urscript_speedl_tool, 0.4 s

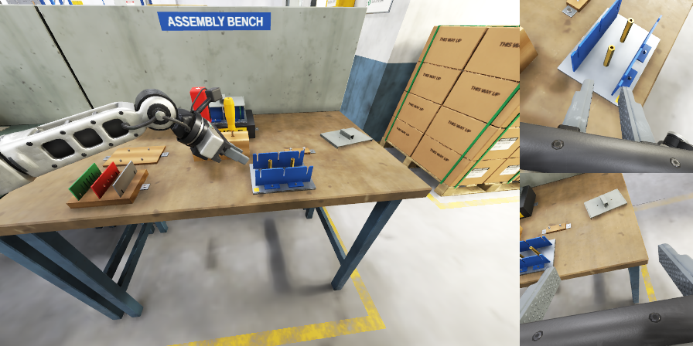R 414 79 230, -11 54 83, 99 0 12, 110. L -50 265 402, 64 69 34, 47 0 -88, 29. Base. Camera 373, 0 63 78, 100 0 0

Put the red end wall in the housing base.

speedl(in_tool([0.000, 0.000, 0.000, 0.00, 0.00, 0.00]), a=5) # right
rq_move(0) # right
speedl(in_tool([-0.126, -0.091, -0.137, 0.50, 0.08, -0.47]), a=5) # left
rq_move(188) # left
set_base([0.000, 0.000, 0.000])
